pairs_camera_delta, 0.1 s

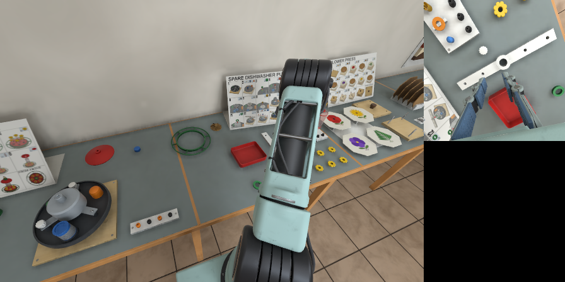R 332 -26 896, 0 71 70, 7 70 -71, 39. Base. Camera 727, 0 -70 -71

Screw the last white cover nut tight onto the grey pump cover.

position x=+30 y=-2 z=+10 rotation rx=+0.1 ry=+0.0 rz=+0.0 | base forward=+0 left=+0 turn_left=+0.0
